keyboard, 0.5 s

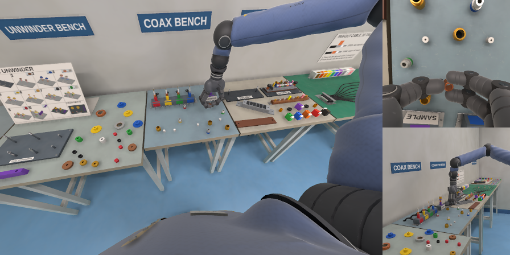R 112 501 590, -5 100 -2, -97 -6 -24, 0, tips 0 -13 158, 15 9 160, -15 9 160. Base. Camera 567, 0 77 64, 100 0 0

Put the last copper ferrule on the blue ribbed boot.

> a73 r46 w65 k1 q19 j1
